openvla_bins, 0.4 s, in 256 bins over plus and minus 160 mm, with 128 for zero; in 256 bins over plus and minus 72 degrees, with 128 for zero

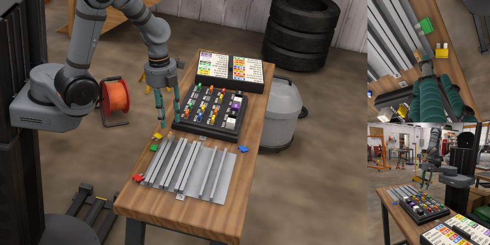R -52 -11 1549, 11 85 51, -99 11 1, 45. Base. Camera 927, 11 -83 -55

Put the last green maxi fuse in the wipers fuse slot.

105 149 111 133 182 173 90 128 128 128
